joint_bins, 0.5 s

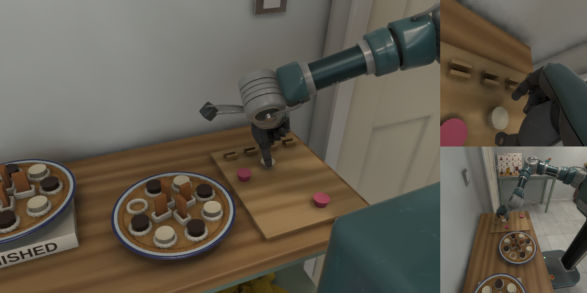R joints 102 31 -118 100 -121 84 -79, 585 -142 53, -7 -20 -98, 87 -49 3, 32, tips 15 15 124, 15 79 125, 7 44 74, -10 41 66, -22 39 60. Torso joints 674. Base. Camera 0 232 528, 76 -33 -56, -40 -92 0

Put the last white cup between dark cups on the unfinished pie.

122 126 125 125 124 127 132 58 128 134 128 128 123 128 128 128 128 128 128 128 128 128 128 128 128 128 128
